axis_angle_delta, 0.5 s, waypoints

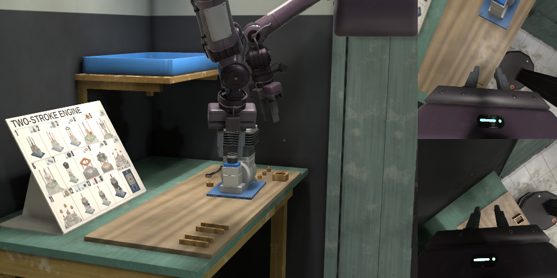R 425 -520 186, -15 -25 -96, -85 52 0, 32. L 377 52 181, 13 -30 -95, -92 -39 0, 36. Base. Camera -92 1473 475, 34 -92 -17, -94 -35 0

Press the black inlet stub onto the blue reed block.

right position: 0.0 0.0 0.0; rotation: 0.66 -0.55 0.51 0.4
left position: -0.3 6.0 0.4; rotation: 0.91 0.41 -0.05 1.9
base: 0.0 0.0 0.0
